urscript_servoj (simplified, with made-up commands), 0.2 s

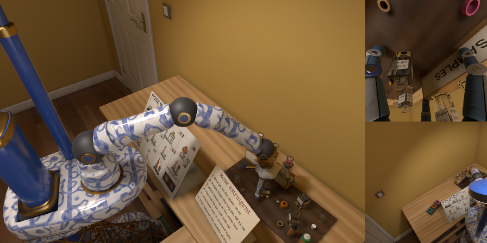R joints 7 66 -16 62 32 38 -63, 718 -143 50, 31 3 -95, 82 49 28, 142, tips 0 -92 141, 70 39 147, -80 45 143. Torso joints 572. Base. Camera 217 -645 978, 19 71 -68, 96 -29 -4
servoj([0.1137, 1.1606, -0.2719, 1.0838, 0.5505, 0.6713, -1.1030])
rq_move(0)
set_thumb([0.000, -0.092, 0.141])
set_index([0.070, 0.039, 0.147])
set_middle([-0.080, 0.045, 0.143])
set_torso([0.572])
set_base([0.000, 0.000, 0.0000])

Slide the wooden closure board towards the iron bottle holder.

servoj([0.0750, 1.1296, -0.2648, 1.1611, 0.5533, 0.6237, -1.0921])
set_index([0.072, 0.043, 0.144])
set_middle([-0.060, 0.042, 0.150])
set_base([0.000, 0.000, 0.0005])
